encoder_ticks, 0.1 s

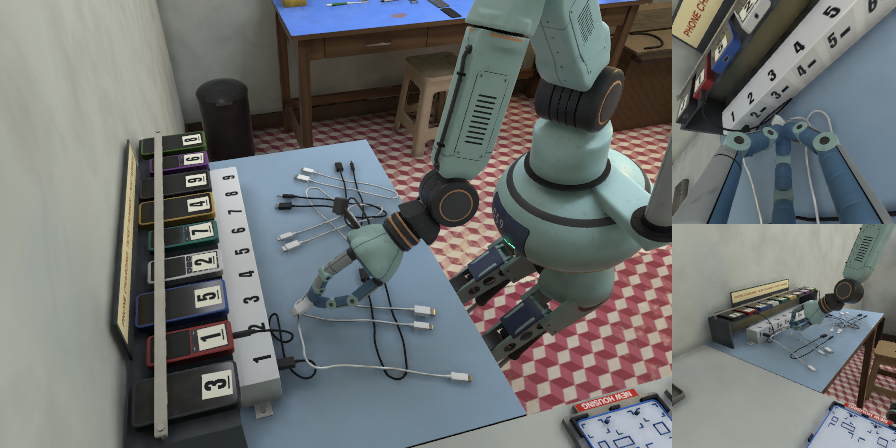R joints -30 25 125 38 -40 146, 514 214 61, 82 7 -57, -54 -28 -80, 0, tips 0 -8 147, 8 2 148, -7 3 147. Torso joints 203. Base. Camera 615 729 672, -18 -73 -66, -97 25 0
1709,2335,3474,2476,1594,3712,0,0,-8,147,8,2,148,-7,3,147,203,0,0,2048

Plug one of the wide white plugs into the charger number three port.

1689,2421,3451,2524,1421,3842,0,0,-2,144,-3,-2,143,2,-2,142,203,0,0,2048
